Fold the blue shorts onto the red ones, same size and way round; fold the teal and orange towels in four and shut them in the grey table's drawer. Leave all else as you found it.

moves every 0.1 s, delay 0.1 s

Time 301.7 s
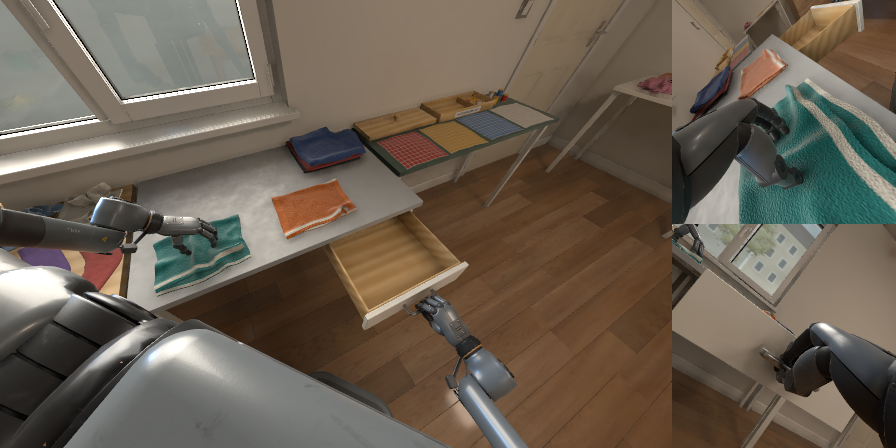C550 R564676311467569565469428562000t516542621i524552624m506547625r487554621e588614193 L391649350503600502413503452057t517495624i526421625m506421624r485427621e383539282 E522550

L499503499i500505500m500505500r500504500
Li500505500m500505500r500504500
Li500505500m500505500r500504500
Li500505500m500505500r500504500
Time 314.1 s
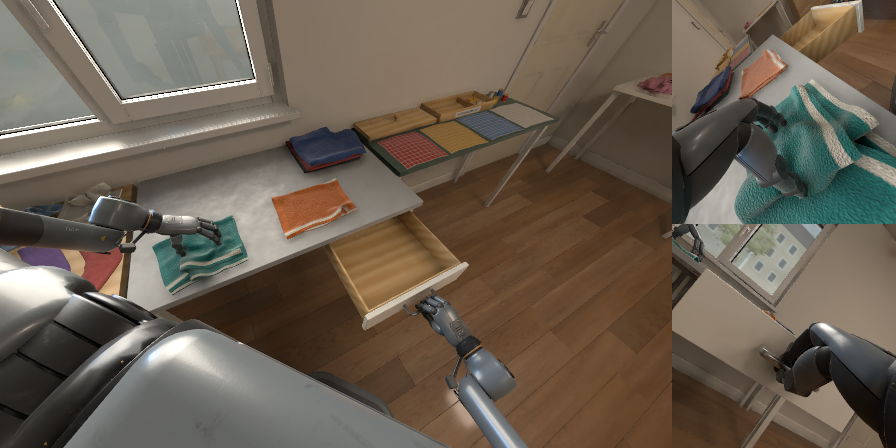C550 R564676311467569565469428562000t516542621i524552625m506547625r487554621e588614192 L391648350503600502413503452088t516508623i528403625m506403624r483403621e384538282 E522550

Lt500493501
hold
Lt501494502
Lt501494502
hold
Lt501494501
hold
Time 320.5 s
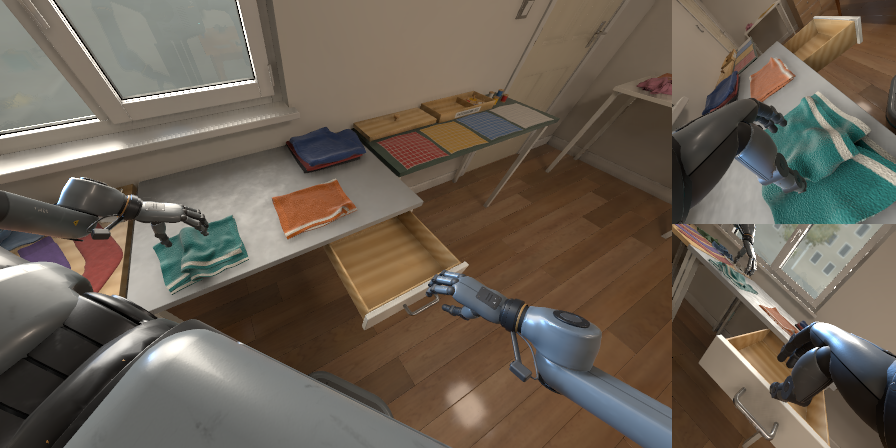C550 R562637302473592530433460563034t517522623i526572625m506572625r485572621e624565203 L387634349502600501412502452084t517503624i528403625m506403624r483403621e388526282 E522550

R485480512494489492500e505476538 L496497498
R483483513493489492500e502480540 L496498499
R482484515493489493500e499481541 L497498499
R481485517493489493500e496484544 L497498499
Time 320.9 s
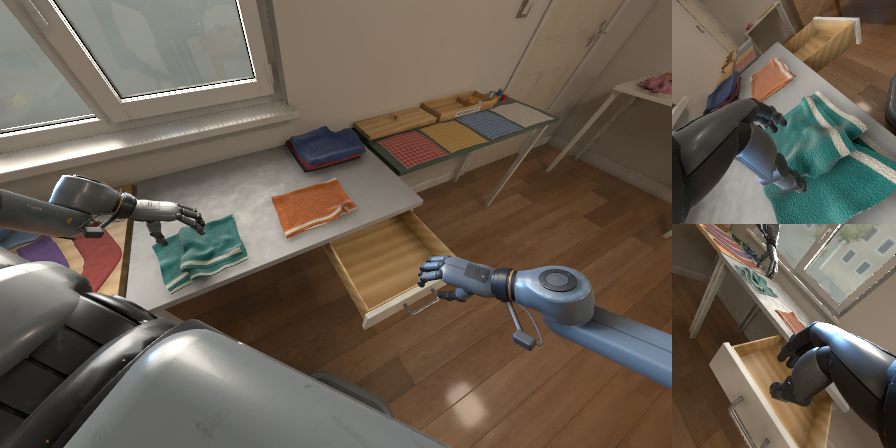C550 R556629306481597517420475554034t517522623i526572625m506572625r485572621e626553219 L385632348502600501412502452084t517503624i528403625m506403624r483403621e388525282 E522550

R482489516494490493500 L497499498
R483491515495492493500 L497499499
R486493512496493494500
R490496509497495496500 L499500499
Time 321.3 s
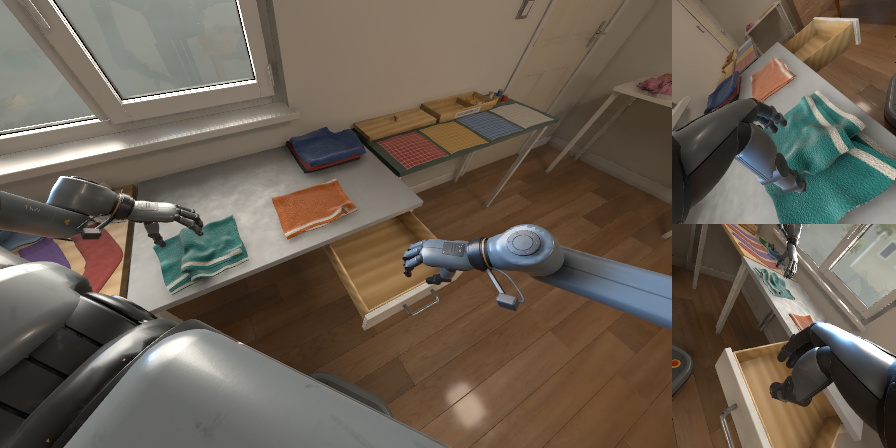C550 R548625313490599506410489543034t517522623i526572625m506572625r485572621e623548237 L384632348502600501412502452084t517503624i528403625m506403624r483403621e388525282 E522550

R494498505
R498499501
hold
hold
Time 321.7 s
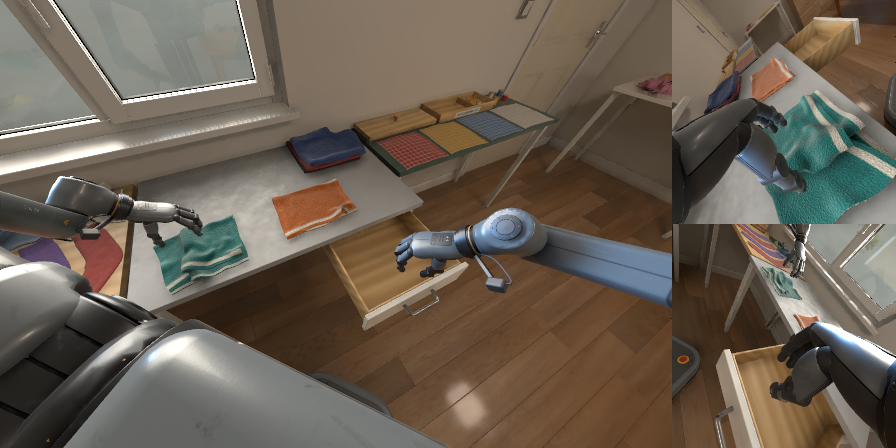C550 R546624315494600502408493539034t517522623i526572625m506572625r485572621e622547243 L384632348502600501412502452084t517503624i528403625m506403624r483403621e388525282 E522550

hold
L501500501
B500500501
R499500500500499500500 B501500503
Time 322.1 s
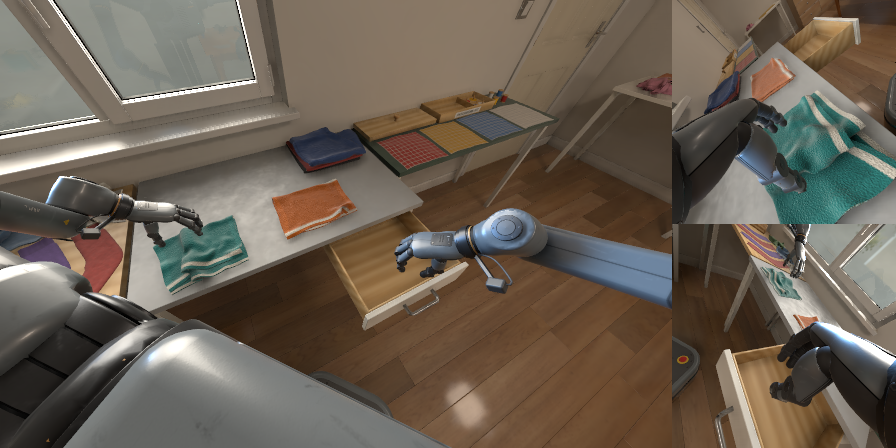C550 R546624315494600503408493539034t517522623i526572625m506572625r485572621e622547243 L384632348502600501412502452084t517503624i528403625m506403624r483403621e388525282 E522550

R499500501 B501500504
R498500502 L501500500 B502500506
R498500501 L502500500500501500500 B502500507
R498500501500499500500 L503500501 B502500508
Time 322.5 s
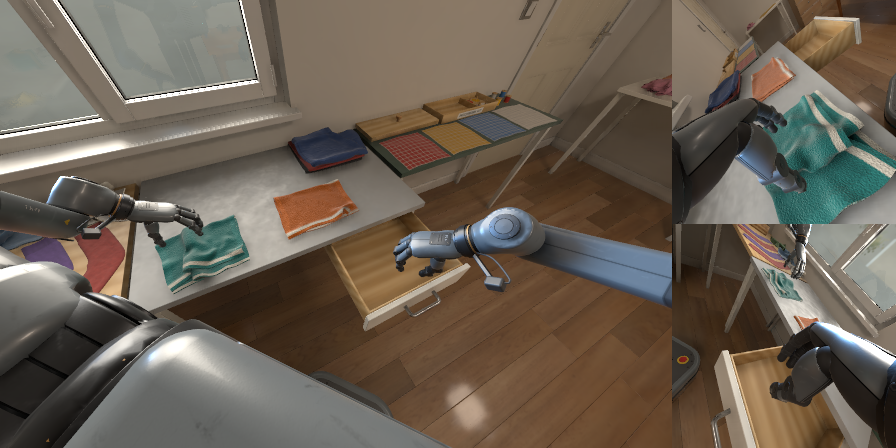C550 R545624315494600503408493538034t517522623i526572625m506572625r485572621e621547244 L384632348502600501412502452084t517503624i528403625m506403624r483403621e388525282 E522550

L505500502500501500500 B502500508
L506500503500501500500 B503500508
R499500500 L506500503500502500500 B503500509
L507500503500502500500 B503500511
